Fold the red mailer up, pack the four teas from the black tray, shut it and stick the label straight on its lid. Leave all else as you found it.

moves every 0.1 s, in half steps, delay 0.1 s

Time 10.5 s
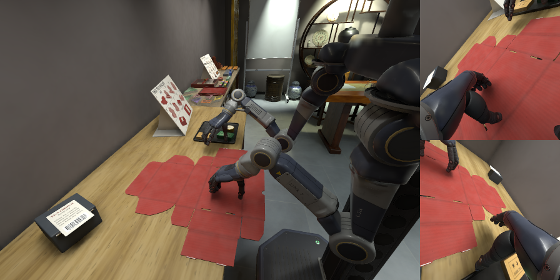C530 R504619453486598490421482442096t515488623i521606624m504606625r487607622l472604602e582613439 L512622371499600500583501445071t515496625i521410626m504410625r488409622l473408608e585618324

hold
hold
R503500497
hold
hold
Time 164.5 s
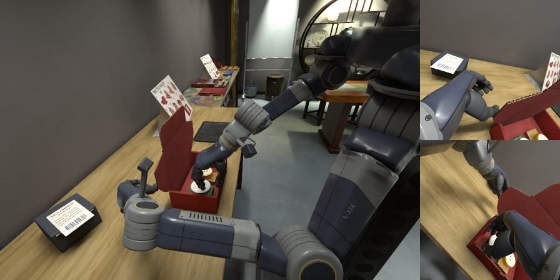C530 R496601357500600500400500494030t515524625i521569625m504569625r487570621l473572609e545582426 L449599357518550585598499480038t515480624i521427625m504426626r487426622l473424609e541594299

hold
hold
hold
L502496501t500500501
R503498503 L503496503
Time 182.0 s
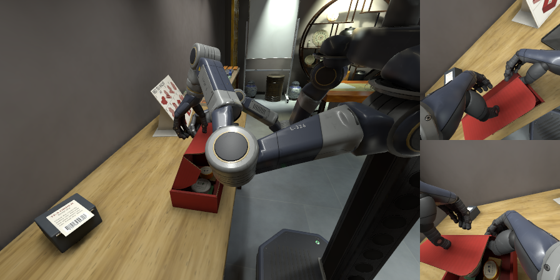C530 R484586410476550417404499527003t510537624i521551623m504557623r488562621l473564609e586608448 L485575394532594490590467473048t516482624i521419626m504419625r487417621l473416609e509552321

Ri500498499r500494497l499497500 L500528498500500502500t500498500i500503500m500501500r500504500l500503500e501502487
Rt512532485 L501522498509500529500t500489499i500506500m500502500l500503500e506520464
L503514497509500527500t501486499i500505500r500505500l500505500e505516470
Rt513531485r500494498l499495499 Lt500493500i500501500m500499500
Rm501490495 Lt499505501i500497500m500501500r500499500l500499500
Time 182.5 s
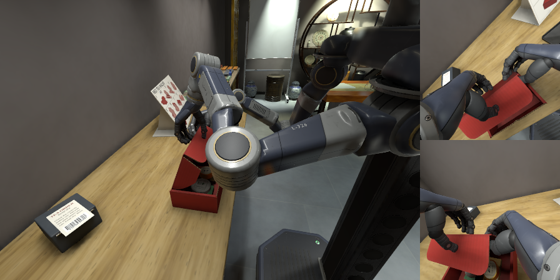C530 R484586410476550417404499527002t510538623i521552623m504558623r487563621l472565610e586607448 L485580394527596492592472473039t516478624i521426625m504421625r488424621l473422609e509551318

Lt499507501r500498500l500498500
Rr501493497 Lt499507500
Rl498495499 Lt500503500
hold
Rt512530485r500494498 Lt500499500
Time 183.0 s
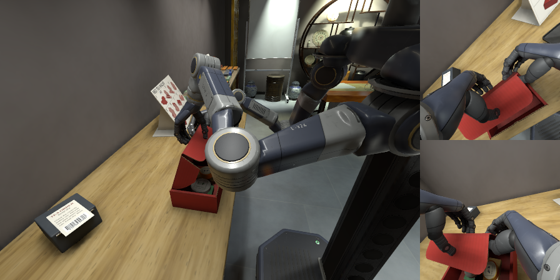C530 R484586410476550417404499527002t512538623i521552623m504558623r488563621l472563609e586607448 L485580394527596492592472473050t515487624i521423625m504422625r487422621l473420609e509551318

Rl501496499
L501506498500496502500t501496500i500501500r500505500l500505500
L505508495501488504500t501491500i500503500m500502500
Rt506516494i500498499m500495497r500497499l501498500 L504510493500486502500
Rt500501500i500500501m500499500r500499500l500500501
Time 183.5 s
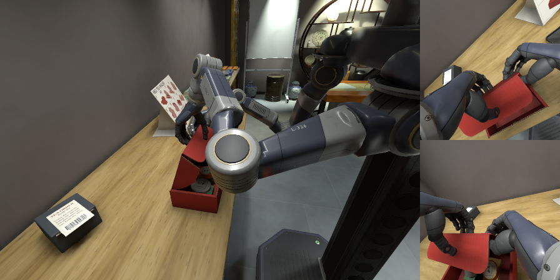C530 R484586410476550417404499528003t512538623i521553623m504558623r488563621l471563609e586607448 L485581393526596494594473478045t515484624i521424625m504424625r487427621l473425609e509552318

Rt500499500i500502500m500502500r500501500l500502500
Rt501498500i500503500m500503500r500503500 Li500501500
Rt501497500i500504500m500504500r500504500l500505500
Rt502491500i500509501m500508501r500506500l500508500
Rt504484500i500516502m500514502r500512500l500511500 Lt500497499
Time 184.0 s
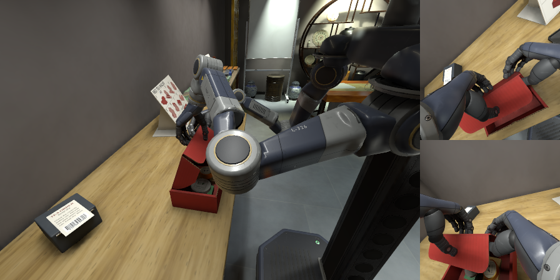C530 R484587410476550417404500528013t510532624i521557624m504562623r488568621l471567609e586607448 L485581393527596494594473479043t515483624i521425625m504424625r487427621l473425609e509552318

Rt505484499i500514501m500511501r500509500l501509500 Lt500498500i500499500m500499500
Rt506487499i500509501m500505501r500503500 Lt500499500
Ri500504500r500498500l501502500 Lt501495500i499500500
Rt506495500 Lt501492499i500501500m500501500
Rt505497500i500501500r500499500 Lm500501500
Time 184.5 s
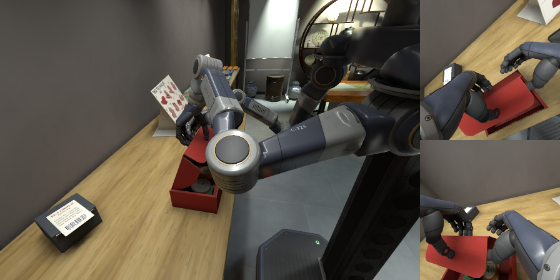C530 R484587411476550417404500528044t514514623i521573625m504574625r488575621l472577609e586607448 L485581393527596494594472479048t514487624i521425625m504424625r488427621l473425609e509552318

R504500499500498500500t505497501i500503500m500502500r500502500l500502500 Li500501500
R505508505500496500500
R506514509500494500500t504499501
R505518511500494500500
R505518513500494500500t500503500
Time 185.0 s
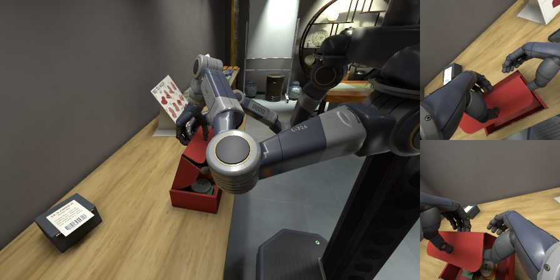C530 R485589412479550416403500524049t519512624i521576625m504576625r488577621l472579609e587607448 L485581393527596494594472479044t514484624i521426625m504424625r488427621l473425609e509552318

R506514515500496500500t499504500
R509510520500498500500t498504500
R512506526t498504500
R512502534502498500500t498503500
R510498539t498501500
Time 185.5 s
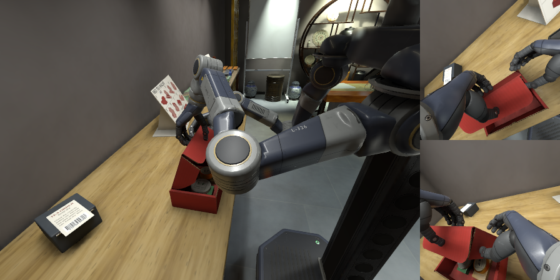C530 R487592419481550416402500521044t516517624i521576625m504576625r488577621l472579609e589608448 L485581393527596494594473479044t514484624i521426625m504424625r487427621l473425609e509552318

R508492550510500498500
R507486564519500495500t499500500
R511484569526498496500t500505500i500495500m500495500r500495500l500495500
R514484565531494499500t500505500
R518490547533482508500i500495500m500495500r500495500l500495500
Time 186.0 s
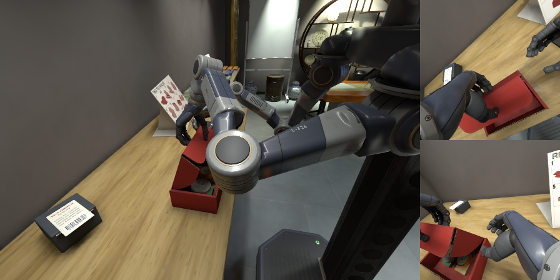C530 R489590434484563424402499520039t515520624i521574625m504573625r488574621l472576609e586605454 L485582393527596494594473479044t514484624i521426625m504424625r487427621l473425609e509552318

R525500517534466521500t500501500i500499500m499500500r500497500l500497500e500490527 L500502500500500502500t501495500
R530506495531456527500t500508498i499496499m500498499
R530506489532454529500t500502500i500498500m500499500
R532506488532454529500t500506499i500497499m500498499 Lt501496500
R532508488532454529500t501513497i500493499m500495499 Lt501497500m500499500
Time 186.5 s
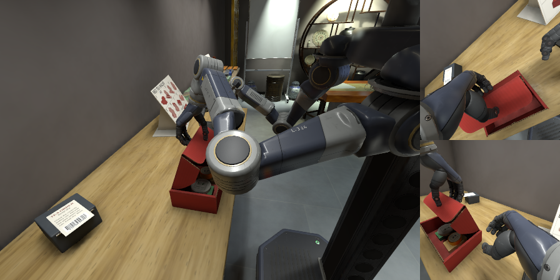C530 R497591437491582444406475478028t515526624i521568625m504570625r488570621l472572609e586603460 L485582393526596494594473479044t514484624i521426625m504424625r487427621l473425609e509553318

R532508486531454527500t500502500i500499500m500499500 Lt501498500
R532508486533454527500t499494502i500503501m500501501 Li500499500
R529514483526454529500
R521522476513454530500 Lt501496500
R510532467501450529500 Lt501495500i500501500m500501500
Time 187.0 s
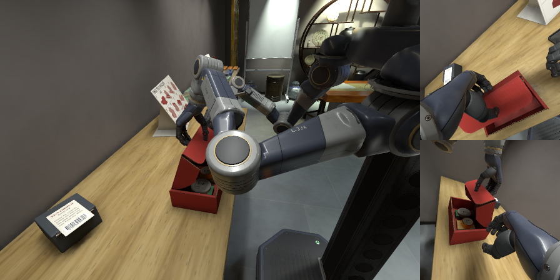C530 R504595434487591461430464438028t515525625i521569625m504569625r488570621l472572609e587603461 L485582393526596494594473479045t514484624i521425625m504423625r487427621l473425609e509553318

R503540460490448527500
R500542459486450526500
R499540461487452524500
R499534469490464519500
R499526480495480512500 Lt501497500i500499500m500499500
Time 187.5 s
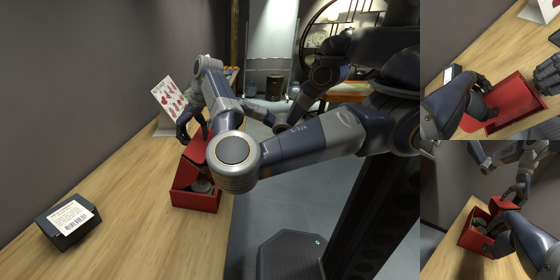C530 R505605424487584447475445420029t515525625i521569625m504569625r488570621l472572609e585603459 L485582393526596494594473479044t514483624i521425625m504424625r487427621l473425609e509553318

R502524489497490505500 Lt501498500
R501526496
R501526498e505500503
R501524498 Lt501496500i500501500
R501518498 Lt501495500m500501500
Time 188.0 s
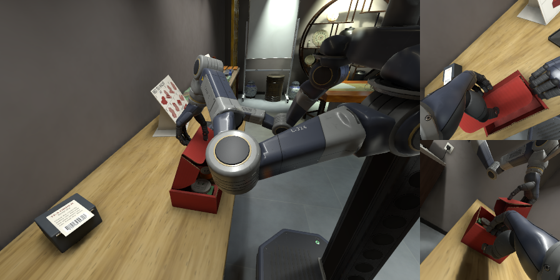C530 R505612422488582444482443420029t515525625i521569625m504569625r488570621l472572609e584603458 L485582393526596494594473479045t514484624i521424625m504423625r487427621l473425609e509553318

hold
hold
Lt502498500
R501512496i500497500m500497500 Lt502499500i501500500m500499500
L505506497502500508500t502495500i500501500m499500500
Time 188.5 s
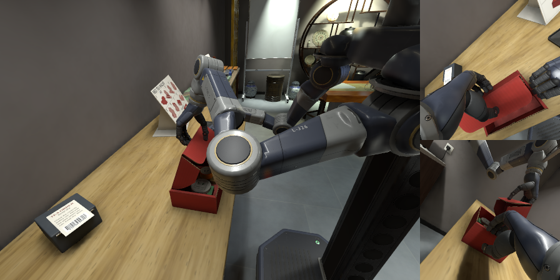C530 R505612422487581443483442421031t515525625i521571625m504571625r488570621l472572609e584603458 L485582393526596494594473479044t514483624i521425625m504424625r487427621l473425609e509553318

Rm500496500 L517512494505502521500
Ri500496500 L526518489508504531500
Rm500495500 L530522488508502533500t501496499
L529522491508500533500i500501500m501500500e511520470
Ri500495499m500495499 L529524491508500533500e512520472
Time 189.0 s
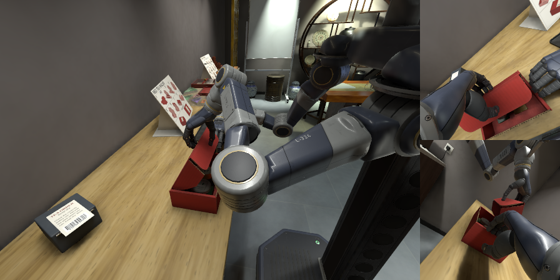C530 R505612422487581443483441421031t515524625i521571626m504571626r488570621l472572609e584603458 L491585392504600499597496477042t515481624i521425625m503424625r487427621l473425609e511557312

L527528491508500533500t499498500e513524476
Rm500495499 L525528492508500531500e512522483
Rm500495499 L523528492507500529500e511520485
Ri500495499m501494499 L521530493507500529500
L521532493507500529500
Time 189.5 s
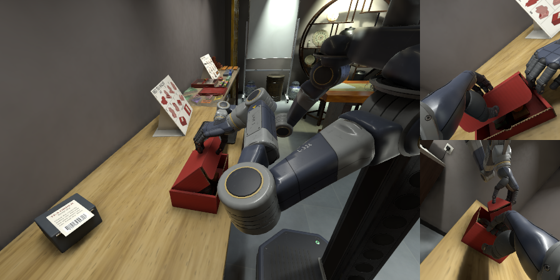C530 R505612422487581443483441421031t515524625i521570626m504570625r488570621l472572609e584603458 L497591390476597506594525477042t515481624i521425625m504424625r487427621l473425609e514562306

L519530493507500527500
Rm500494499 L514524497505500519500t500494500i500504500m500503500r500502500l500502500
Ri500495499 L504512499502500510500r500504500l500504500
Li500504499
Ri500495499 L498502499t500494499r500501500
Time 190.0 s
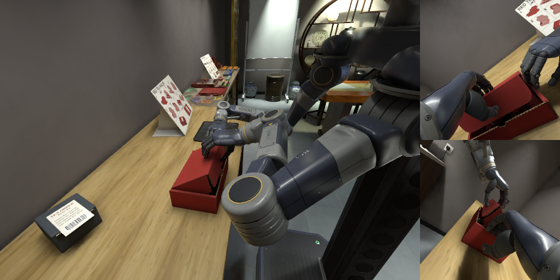C530 R505612422487581443483441421030t515524625i521570625m504570625r488570621l472572609e584603458 L500596389460591510589541479040t515481624i521426626m504426625r487429622l473428609e516567305

Rm500494499
L500508498500500508500i500502500
L505520497503498522500e501508506
L509528496507498529500e502510508
L510530498507500527500r500501500
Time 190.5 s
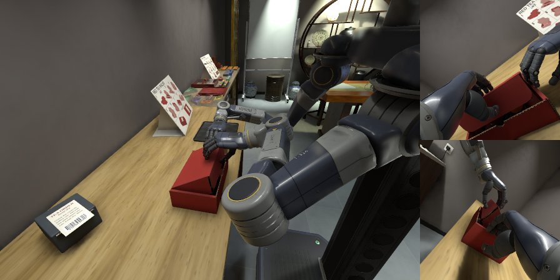C530 R505612422487581443483441421030t515524625i521569625m504570625r488570621l472572609e584603458 L501599389451586511584550480039t516480624i521427625m504426625r487429622l473429609e517568306

L508528498505500519500t500497500i500501500
L507524496502500510500t500501500i500499500m500499500r500499500
L505516497498500490500t500502500i500498500m500498500r500498500l500498500
L501504498491500463500t500502500i500498500m500498500r500498500
L501498498487500448500t500499500e501492485
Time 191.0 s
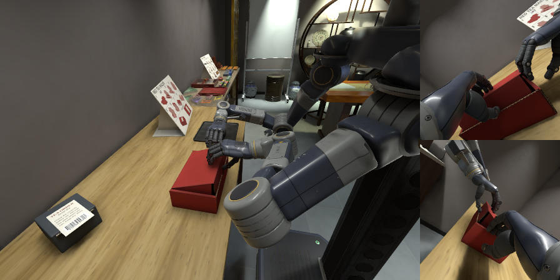C530 R505612422487581443483441421030t515524625i521569625m504569625r488570621l472572609e584603458 L503604388447584512582554480044t516483624i521425625m504425625r487428622l473428609e518571307

L506502499487500448500t500501500i500499500m500499500r500498500l500498500
L508510498489500455500t500502500i500497500m500497500r500497500l500496500
L508516498491500463500i500497500r500497500
L508522498493500471500
L506526499494500477500t500501500
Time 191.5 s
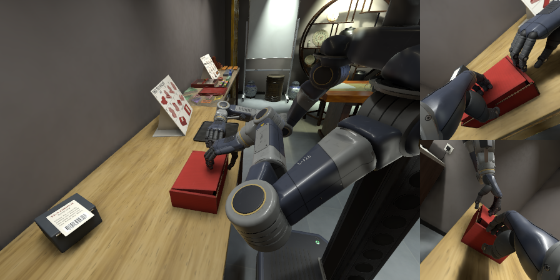C530 R505612422487581443483441421030t515524625i521569625m504569625r488570621l472572609e584603458 L506607388489599502597512477050t515485624i521421625m504419625r487424622l473424609e519571305

L502520500496500483500m500502500e501502498
L500510500i500501500e498496499
Ri500495500 L502506500m500502500
hold
Lm500503500
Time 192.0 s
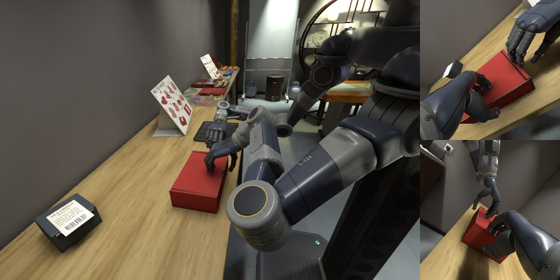C530 R505612422487581443483441421030t515524625i521569626m504569625r488570621l472572609e584603458 L506609388496600501597505477050t515485624i521421625m504419625r487424622l473423609e519571305

hold
hold
R504496501 L502488500t500495500i500505500m500505500r500504500l500503500
R507478504506502499500t500505500i500493499m500496499r500496500l500496500 L501468498
R506456509512510497500t501510498i500495499r500495500l500495500 L492448492t500495500i500505500m500505500
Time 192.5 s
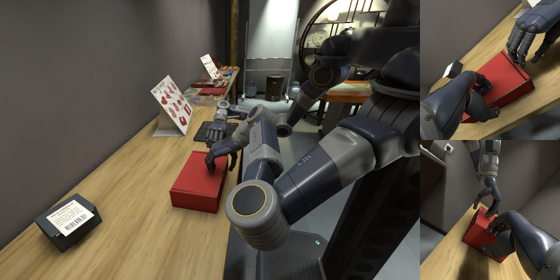C530 R505611422488582444482442420026t515525625i521565625m504565625r488570621l472572609e584603458 L506608388496600501597504477044t516483624i521424625m504424625r487426622l473425609e518571305

R503446514518516491500t501511498i500497499m500499500 L484444483503504503500t499499500i500501500m500501500
R494450516532524486500t500503499i500499500m500500501 L461460460507508511500t500491499i500504500m500502500r500501500e515478435
R481460517541530482500t501507498i500497499m500498500 L433480438511512518500t500498500i500502500m500502500e542484393
R477464516543530481500t500495501i500503501m500499500 L415494422511516520500t500492499i500505500m500503500e568494374
R479468513541528484500 L409498415512518522500t500502500i500499500m500501500e588500380
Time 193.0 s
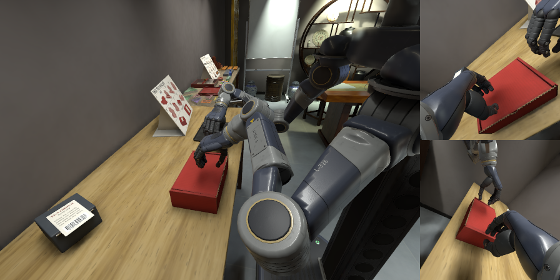C530 R502599428490596474457472414012t516536623i521561624m504564625r488565621l472567609e580598465 L492598376486599507594516469032t515476624i521430625m504428625r487428622l473426609e526566286

R484474512534522488500 L407500414512518524500i500499500e594498395
R492482508522516490500 L405500414514518523500e588492415
R497492505511510495500 L405500416514518523500e573482435
L405502416514518523500
L408502418512518522500
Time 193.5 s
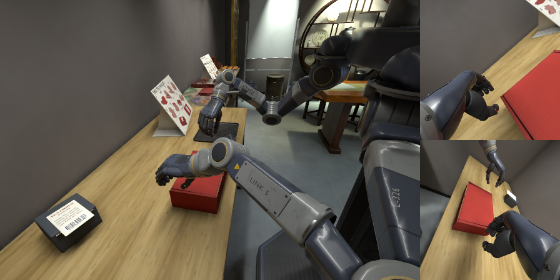C530 R499595431495600493445492417019t515530624i521564625m504564625r488565621l472567609e574592469 L468598355470593521583536458034t515478624i521429625m504428625r487428622l473426609e544563266

L411502421512518522500
L414502424513514521500
L416498426511512520500e438356532
L416494428511514520500
L418500434512516522500
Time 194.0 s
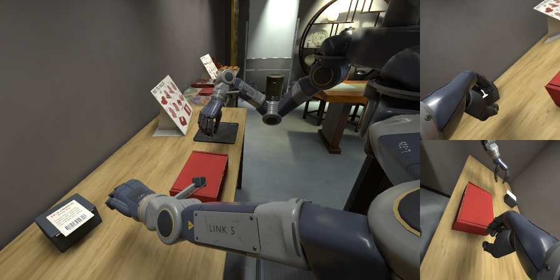C530 R499595431495600493445492417019t515530624i521564625m504564625r488565621l472567609e574592469 L444598334457583535567555451034t515478624i521429625m504428625r487428622l473426609e540534264

R502498500 L420510443512512524500e457552533
L432524465514504523500e469594526
L443536487516492525500e480610528
L454546507519480526500
L463548517519476526500
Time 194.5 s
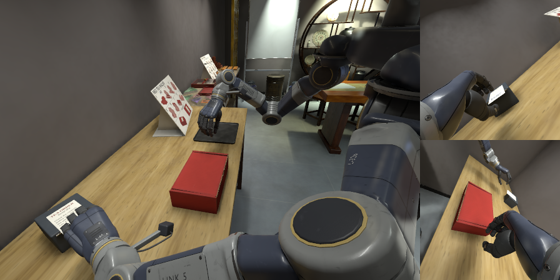C530 R499595430495600493445492417019t515530624i521564625m504564625r488565621l472567609e574592469 L424603325442567546552574458034t515478624i521429625m504428625r487428622l473426609e530546273

L471544517515478521500
L481530513510484514500
L494514508506492507500
hold
hold
